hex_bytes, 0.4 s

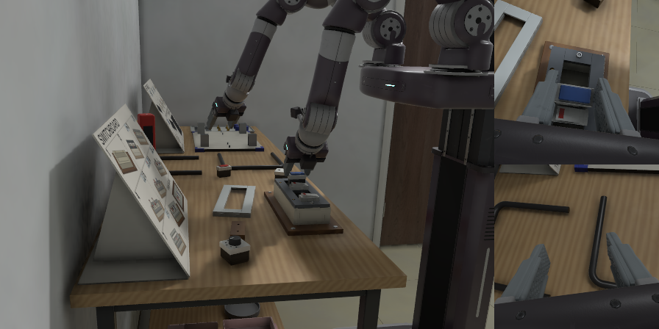R -85 241 1484, -33 70 63, 89 1 45, 68. L 135 293 1102, -11 71 70, 99 0 16, 44. Base. Camera 398, 1 25 97, 100 -2 0

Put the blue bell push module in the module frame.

800800800800800800466769805894800800800A71800800800
